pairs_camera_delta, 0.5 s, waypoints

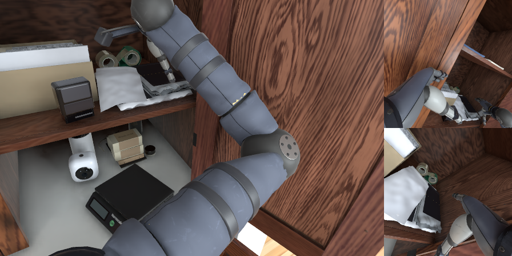R -70 -174 628, 20 52 83, -27 -79 55, 96, tips 13 -31 114, 25 133 108, 4 140 114, -16 134 108, -34 118 91. L -370 -175 228, 63 -10 77, 61 68 -41, 96, tips 15 12 123, 21 -106 124, 4 -106 125, -13 -107 122, -28 -104 102. Camera 1547, 5 -84 -54

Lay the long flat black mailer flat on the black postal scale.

R: position x=+2 y=+24 z=+83 rotation rx=-8.7 ry=+2.9 rz=-3.9 thumb thumb_x=+0 thumb_y=-1 thumb_z=+0 index index_x=+0 index_y=-1 index_z=+0 ring ring_x=+0 ring_y=+0 ring_z=+1 little little_x=+0 little_y=+0 little_z=+0 | L: position x=+0 y=+0 z=+1
